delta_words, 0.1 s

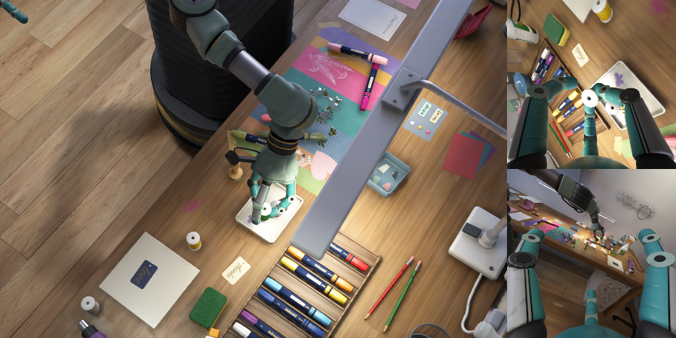R -478 956 918, 88 7 -47, -48 9 -88, 142, tips 0 -82 147, 71 41 147, -71 41 147. L 16 1161 499, -23 82 -52, -63 28 73, 26, tips 0 11 146, 28 -16 147, -15 -12 145. Camera 1251, 0 89 45, 100 0 0

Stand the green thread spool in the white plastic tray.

R right 0 tipaway 0 L right 12 near 10 cw 1 close 15t500494497i500500500m505506497
